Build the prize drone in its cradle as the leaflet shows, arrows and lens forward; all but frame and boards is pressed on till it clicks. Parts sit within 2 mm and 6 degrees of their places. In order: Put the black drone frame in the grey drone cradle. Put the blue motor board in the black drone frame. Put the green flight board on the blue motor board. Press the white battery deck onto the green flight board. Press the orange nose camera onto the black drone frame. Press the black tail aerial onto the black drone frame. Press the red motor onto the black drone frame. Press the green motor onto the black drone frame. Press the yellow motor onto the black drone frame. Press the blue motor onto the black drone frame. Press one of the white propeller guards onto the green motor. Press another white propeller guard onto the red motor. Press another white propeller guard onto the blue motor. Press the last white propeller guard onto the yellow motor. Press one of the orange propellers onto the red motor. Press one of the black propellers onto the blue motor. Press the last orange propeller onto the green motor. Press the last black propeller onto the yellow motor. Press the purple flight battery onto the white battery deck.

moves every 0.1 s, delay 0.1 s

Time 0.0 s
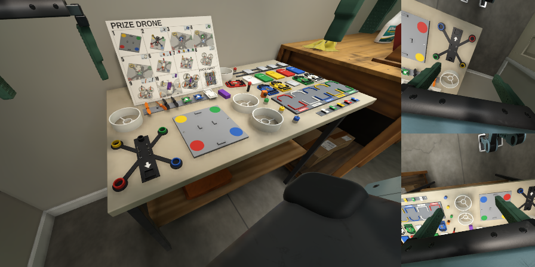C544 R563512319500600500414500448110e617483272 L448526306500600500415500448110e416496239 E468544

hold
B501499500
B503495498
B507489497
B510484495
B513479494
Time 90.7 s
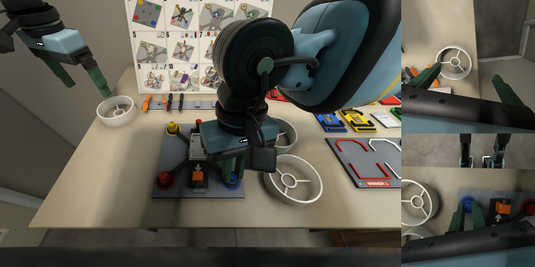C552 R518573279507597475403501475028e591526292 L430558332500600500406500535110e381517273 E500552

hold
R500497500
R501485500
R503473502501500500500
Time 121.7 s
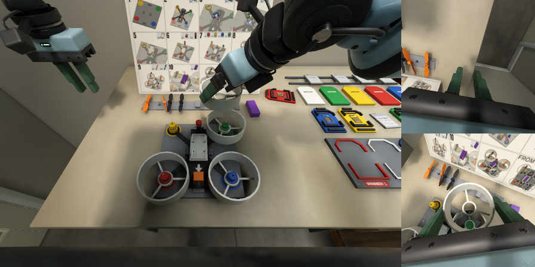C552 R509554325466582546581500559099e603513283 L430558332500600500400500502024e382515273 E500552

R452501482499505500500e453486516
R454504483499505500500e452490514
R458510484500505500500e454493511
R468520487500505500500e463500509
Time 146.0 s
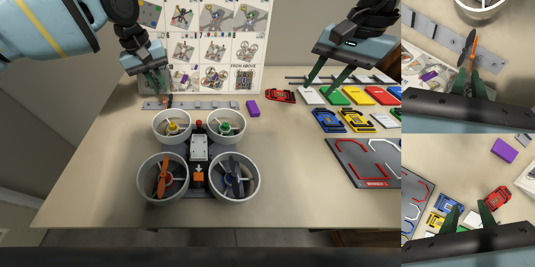C552 R578558331500600500430500571040e623520270 L471572350520598505405521478015e407524292 E500552

L501501500
hold
hold
hold
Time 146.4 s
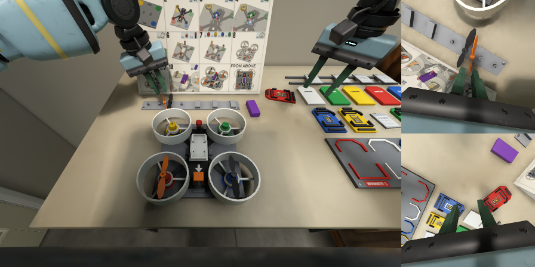C552 R578558331500600500430500571040e623520270 L471572350520598505405521478015e407524292 E500552

L500506499
L500512499500499500500
L500512500
L500509500
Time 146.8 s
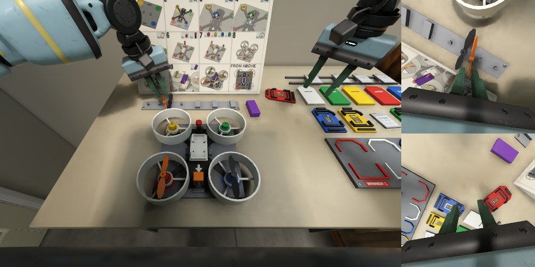C552 R578558331500600500430500571040e623520270 L471576350520598505405521477015e406526292 E500552

L500506500
L500503500
hold
L500501500500500500485
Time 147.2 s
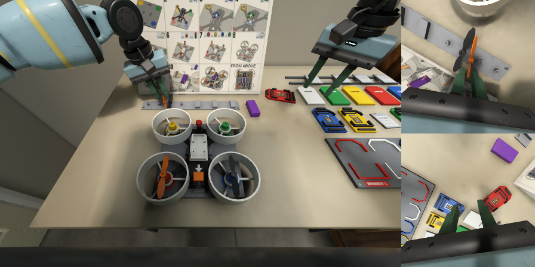C552 R578558331500600500430500571040e623520270 L471578350520598505405521477015e406527292 E500552

hold
hold
L499500500
L499499500
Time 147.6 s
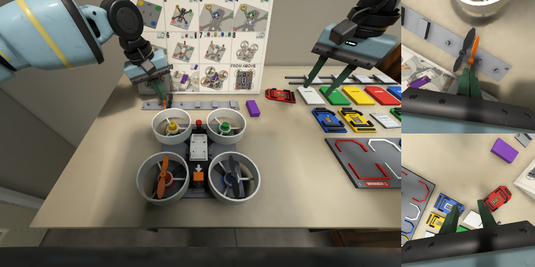C552 R578558331500600500430500571040e623520270 L471578350520598505405521477000e406527292 E500552

L499495500
L498489499
L493482495
L487478489501502500500
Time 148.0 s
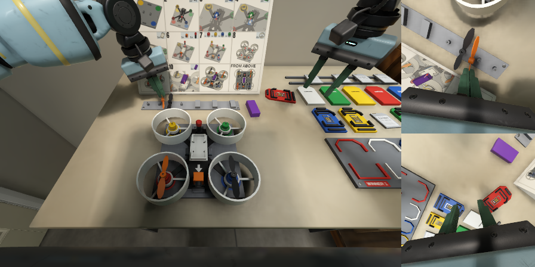C552 R578558331500600500430500571040e622520270 L470573349520598505405521477000e405525291 E500552

L478484479502505499500
L471494470502508499500e461498477
L467499467502509499500e460500474
L468500467502509499500e462502472
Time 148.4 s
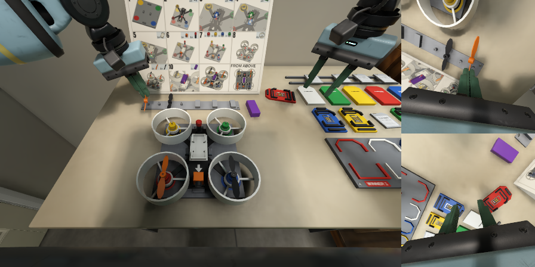C552 R578557331500600500430500571040e623520270 L458569338522597506403523487000e389524282 E500552

L472502470502509499500
L478506476502508499500
L486513485501506500500
L493515493500504500500
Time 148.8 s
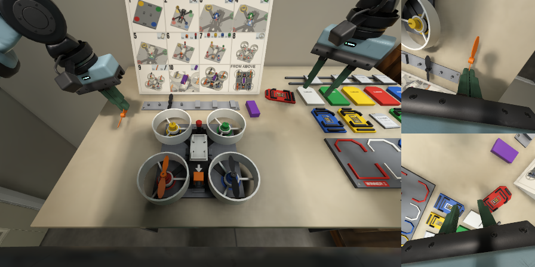C552 R578558331500600500430500571040e623520271 L448572328524597507403524499000e378527273 E500552

L497511497
L499504499500501500500
hold
hold
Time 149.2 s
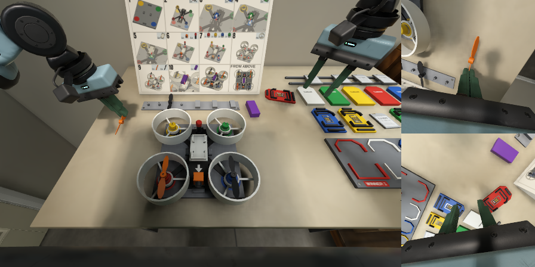C552 R578558331500600500430500571040e623520270 L447575327524597506403524502000e376529272 E500552

L500504500
L500507500
L500508500
L500506500
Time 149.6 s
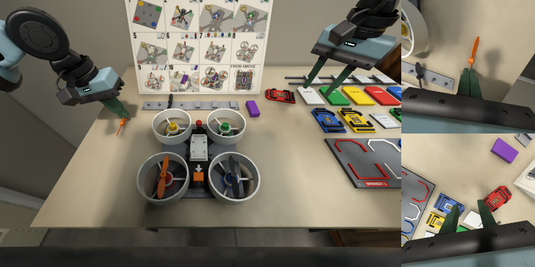C552 R578558331500600500430500571040e623520270 L447577327524597506403524502000e376530272 E500552

L500504500
L500502500500500500512
hold
L500501500
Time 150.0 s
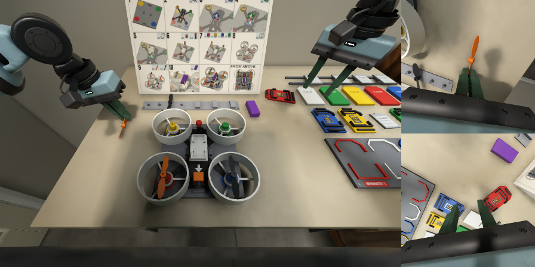C552 R578558331500600500430500571040e623520270 L447578327524597506403524502012e376530272 E500552

hold
L499500500500500502511
L498499498497500511500
L498498495494501520500
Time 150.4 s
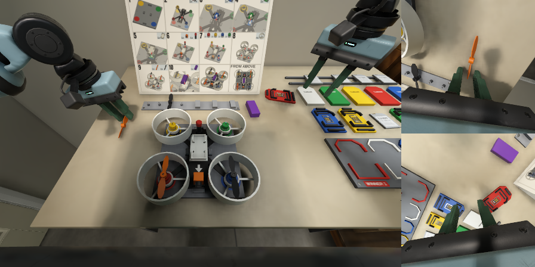C552 R578558331500600500430500571040e623520270 L447579327518598504402518501023e379529274 E500552

L499497492496501518500e518484514
L499498489498500510500e507489504
L498500486
L498501486499500501503
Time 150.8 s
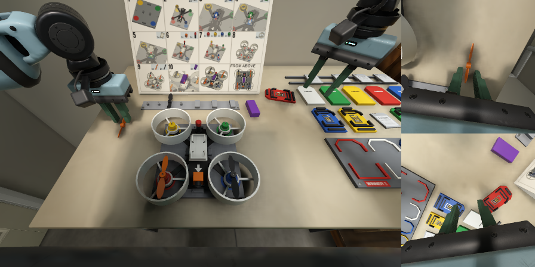C552 R578558331500600500430500571040e623520270 L446578322500600500400500501023e383524277 E500552

L499501492
L500500498
hold
hold
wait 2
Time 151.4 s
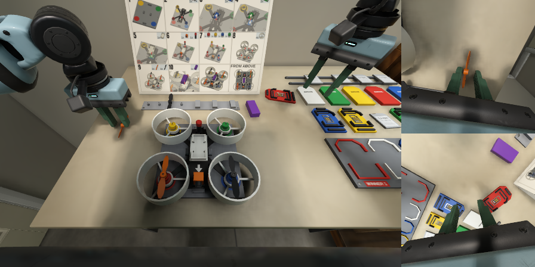C552 R578558331500600500430500571040e623520270 L445578320500600500400500501026e382524276 E500552

L498500500
L496500500
L496499500
L497498500
L496498500
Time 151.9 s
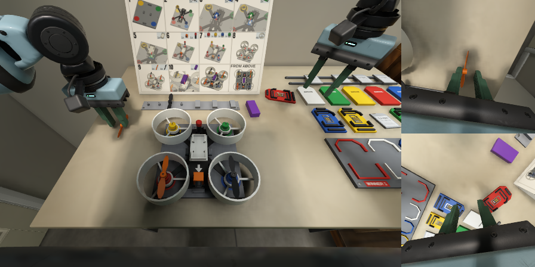C552 R578558331500600500430500571040e623520270 L444578320500600500400500502026e381525275 E500552

L496498500
L496499500
L495500500
hold
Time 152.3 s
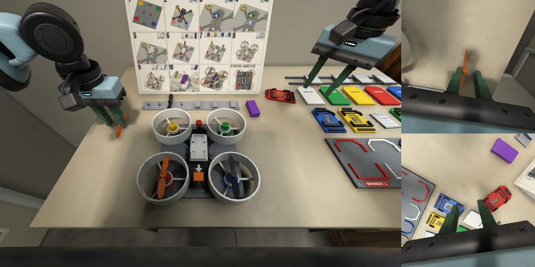C552 R578558331500600500430500571040e623520270 L442577320500600500400500501026e380525274 E500552

L499499500
L504498500
L508498500
L506499500
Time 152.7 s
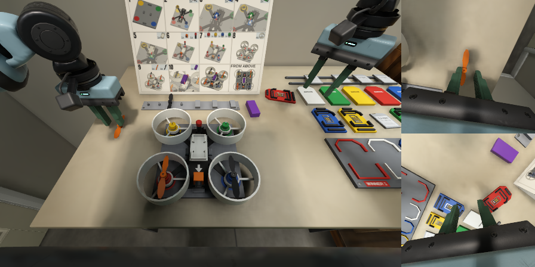C552 R578558331500600500430500571040e623520270 L443576320500600500400500502026e381524275 E500552

L503500500
hold
hold
hold
L500506499501496499497
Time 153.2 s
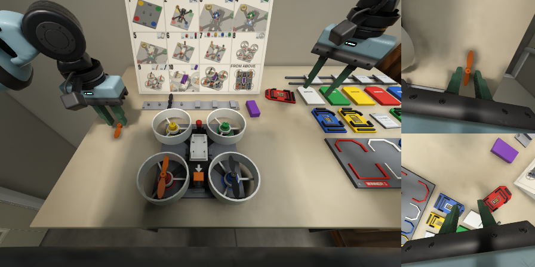C552 R578558331500600500430500571040e623520270 L444576320500600500400500501026e381524275 E500552

L500511499501493499500
L500508499500495500500
L500502500500498500477
hold
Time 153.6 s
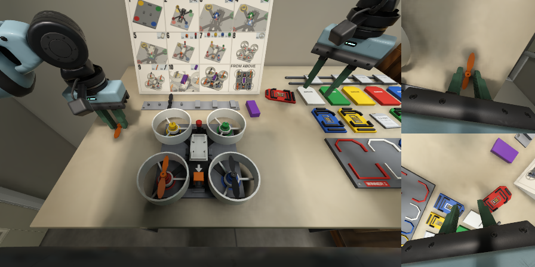C552 R578558331500600500430500571040e623520270 L444579319500600500400500495016e380526275 E500552

hold
L500500500
L500499500
L500492500
L500483500
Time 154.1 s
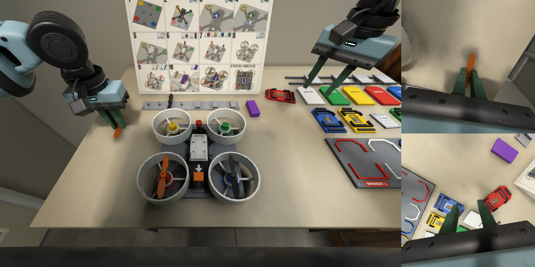C552 R578558331500600500430500571040e623520270 L444579319501600500400501494011e380525275 E500552

L501473500e503486499
L503466500e506481500
L515465499500501500500
L529468498500502500500
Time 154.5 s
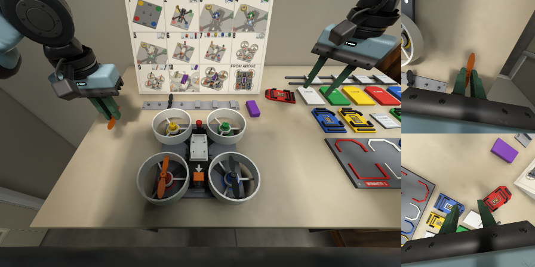C552 R578558331500600500430500571040e623520270 L445566319501600501400501495011e383518276 E500552

L540480497
L547492497
L549498497499501500500e536489520
L549500497
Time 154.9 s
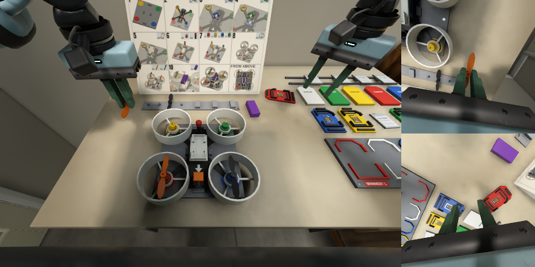C552 R578558331500600500430500571040e623520270 L464559318500600500400500496011e397513284 E500552

L549500497500501500500
L549500497501502500500
L549500497e539494512
L549500496500501499500e542494510
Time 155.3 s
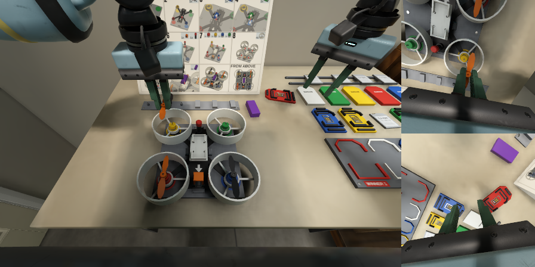C552 R578558331500600500430500571040e623520270 L486559316500600500400500499011e415510291 E500552

L549500497e544497509
L549501497500501500500e545499507
L548505497500502500500e544500504
L543511497
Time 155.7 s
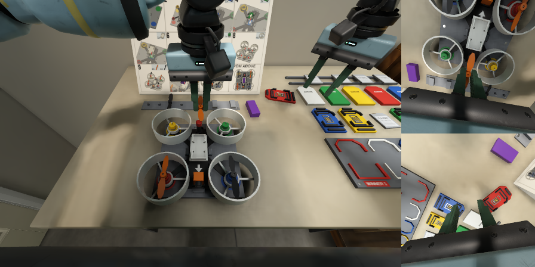C552 R578558331500600500430500571040e623520270 L507559314500600500400500500011e436510294 E500552

L529517498
L513519499
L503514500
L501506500
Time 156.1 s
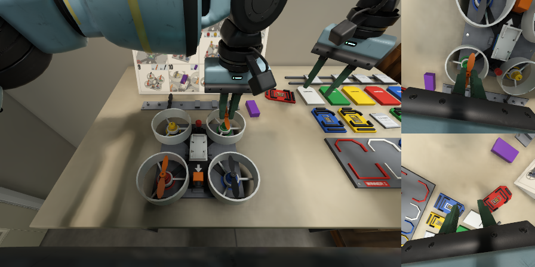C552 R578558331500600500430500571040e622520270 L518566314500600500400500501011e443513295 E500552

L501502500
hold
hold
hold
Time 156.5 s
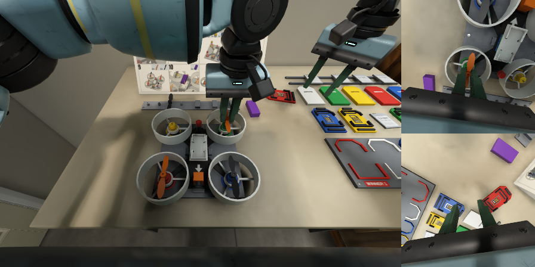C552 R578558331500600500430500571040e623520270 L518567314500600500400500501011e443513295 E500552

L500502500
L500504500500501500500
L500507500
L500509500
L500506500
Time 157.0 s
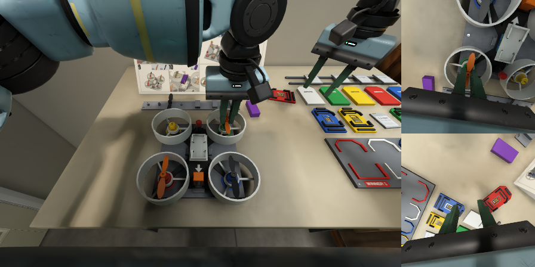C552 R578558331500600500430500571040e623520270 L518569314500600500400500502011e443515295 E500552

hold
hold
L500506500
L500511500
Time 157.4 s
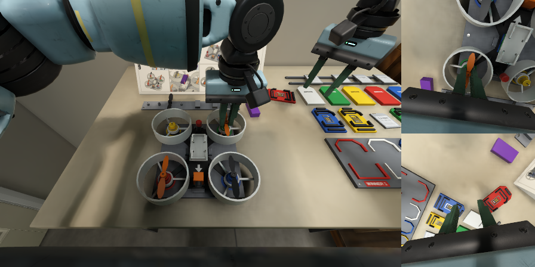C552 R578558331500600500430500571040e623520270 L518571314500600500400500502011e443515296 E500552

L500511500
hold
L500505500
L500499500
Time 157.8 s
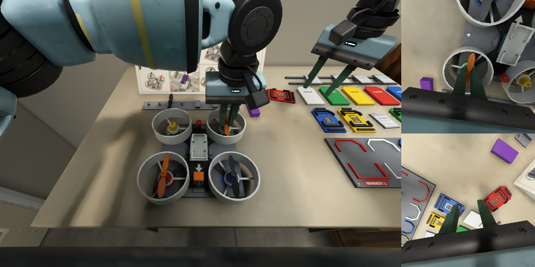C552 R578558331500600500430500571040e623520271 L518571314500600500400500502011e443516296 E500552

L500498500
hold
hold
hold
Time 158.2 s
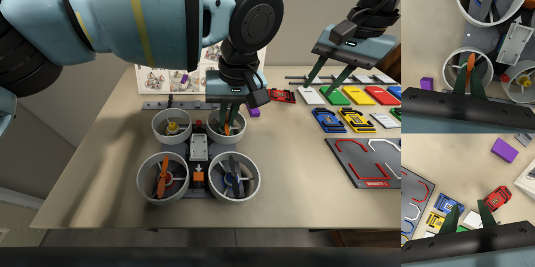C552 R578558331500600500430500571040e623520270 L518571314500600500400500502011e443516296 E500552

hold
L500498500
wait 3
L500501500
L500503500500500500513
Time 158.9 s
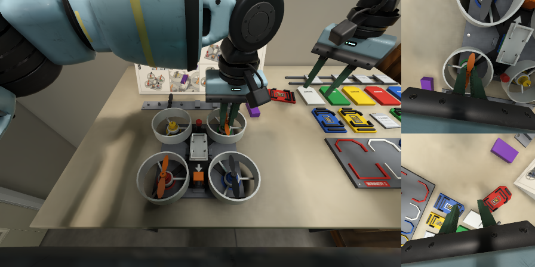C552 R578558331500600500430500571040e623520270 L518570314500600500400500502011e443516296 E500552

hold
hold
hold
L500499500
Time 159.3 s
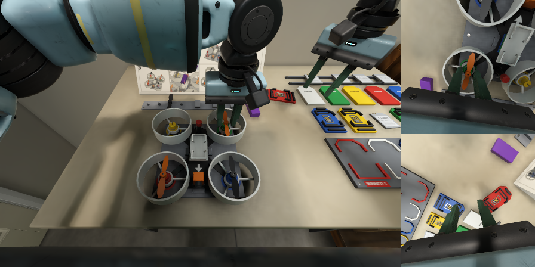C552 R578558331500600500430500571040e623520270 L518571314500600500400500502024e443516296 E500552

L500490500e500491497
R498501500500498500500 L498482501
R486503502500490500500 L488484508
R471506504500481500500 L476492516
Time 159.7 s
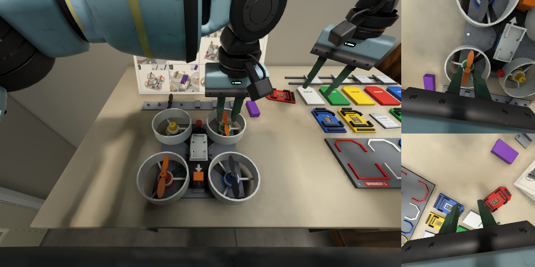C552 R576559332500600500426500567040e621520272 L516566315500600500400500502024e441513295 E500552

R462509505500475500500 L466497523
R460510505500473500500 L462500525500499500500
R459509505501472500500 L461500526
R459509505501472500500 L462500526e475503498
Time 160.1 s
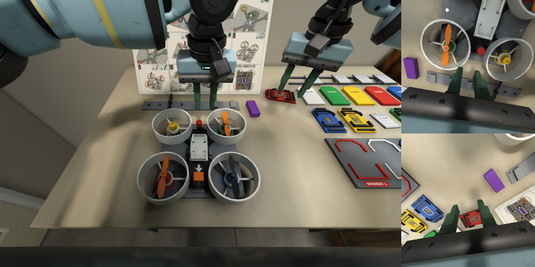C552 R559562334500600500405500532040e612522280 L501565326500600500400500501024e430515295 E500552

R460512505500473500500 L461501526e477501497
R464515505500475500500 L461501526e478503497
R477518503500483500500 L463503526e482505498
R490519501500491500500 L466506523e485507499
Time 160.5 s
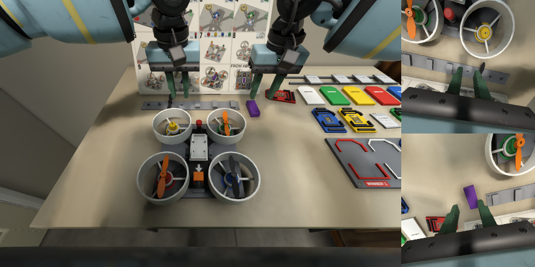C552 R544569336501600500400501497040e602524287 L484565338500600500400500501024e420516294 E500552

R498512500 L479512514e489509500
L491516506e495507501
L497511502
L500505501
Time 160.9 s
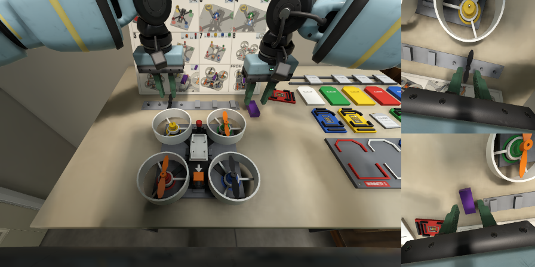C552 R543572336501600500400501494040e602526287 L478571342500600500400500501024e417519294 E500552

hold
hold
hold
L500505499500498500500
L500511499
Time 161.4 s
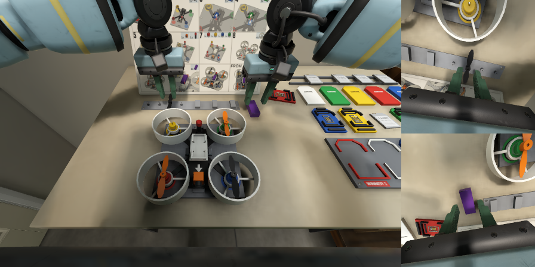C552 R543572336501600500400501494040e602526287 L478571342500600500400500501024e417520294 E500552

L500512500
L501509500
L500506500
L500504500
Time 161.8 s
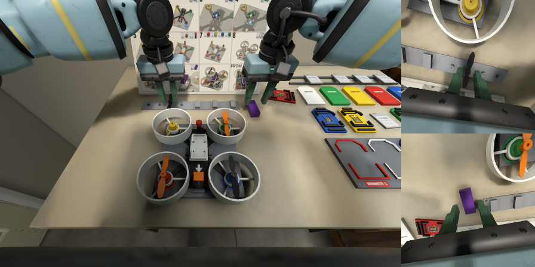C552 R543572336501600500400501494040e602526287 L478576342500600500400500499024e416522295 E500552

hold
hold
L500500500500499500476
hold
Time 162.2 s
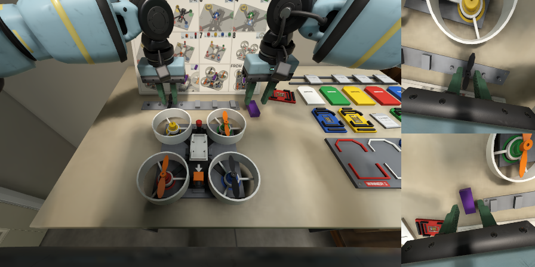C552 R543572336501600500400501494040e602526287 L478576342500600500400500499024e416522295 E500552

hold
hold
L500498500
L500491500
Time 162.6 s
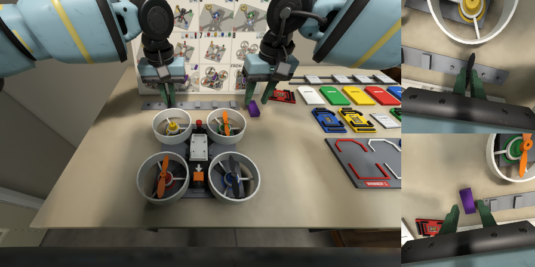C552 R543572336501600500400501494040e602526287 L478576342500600500400500498011e416522295 E500552

L500483499
L501476493500501500500
L503472485
L506477471500501500500e492484493
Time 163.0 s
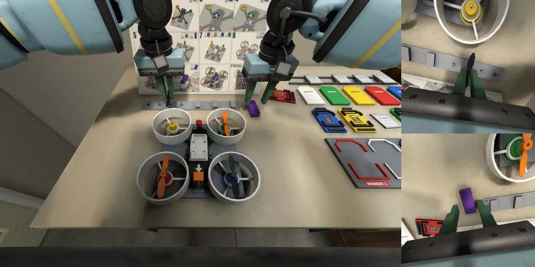C552 R543572336501600500400501494040e602526287 L478568339500600500400500499011e416517293 E500552

L509486458e488484491
L510495453499501500500
L509501455499501500500
L507508468499501500500
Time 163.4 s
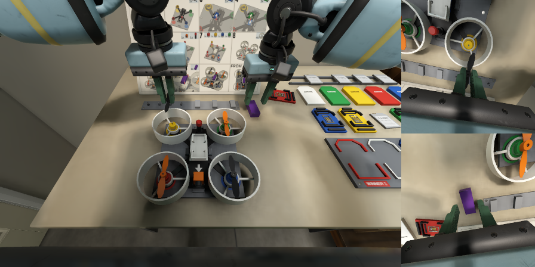C552 R543572336501600500400501494040e602526287 L482563322500600501400500501011e411513290 E500552

L504513482
L502511492
L501505497
hold
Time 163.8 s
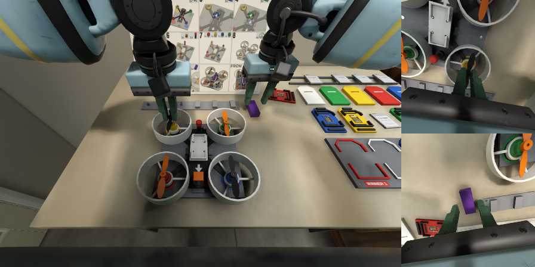C552 R543572336501600500400501494040e602526287 L483567314500600500400500501011e410514290 E500552

L500501499
hold
hold
hold
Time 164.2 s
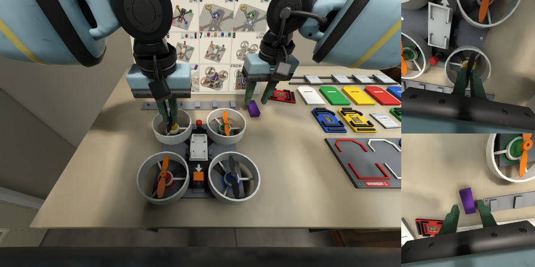C552 R543572336501600500400501494040e602526287 L483567314500600500400500501011e410514290 E500552

L501501500
L501502500
L500502500
L500503500
L500505500
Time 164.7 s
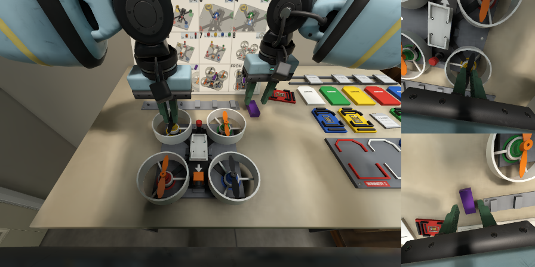C552 R543572336501600500400501494040e602526287 L483568314500600500400500501011e410515291 E500552

L500507500
hold
hold
hold
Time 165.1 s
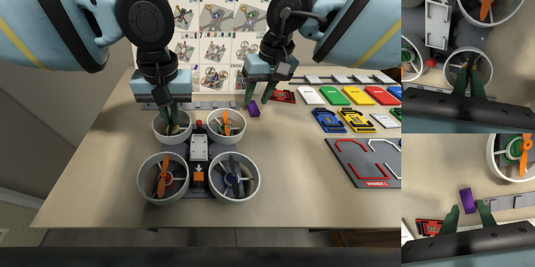C552 R543572336501600500400501494040e602526287 L483570314500600500400500501011e410516291 E500552

hold
L500506500
L500511500
L500509500
L500508500499500500500e500500500
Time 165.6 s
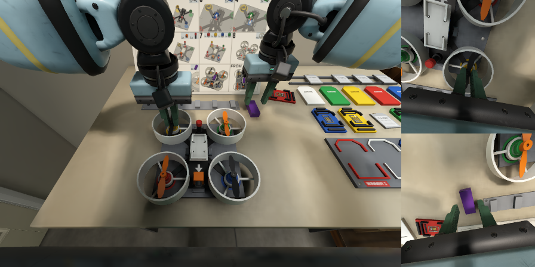C552 R543572336501600500400501494040e602526288 L483571314500600500400500501011e410517291 E500552

L500503500
L500498500
L501496500
hold
